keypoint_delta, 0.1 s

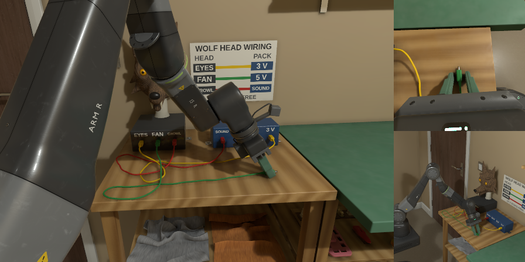R 181 332 587, 49 87 6, 11 0 -99, 28. Camera 347, -1 34 94, 100 3 0

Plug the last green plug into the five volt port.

R500500500503500473497500528
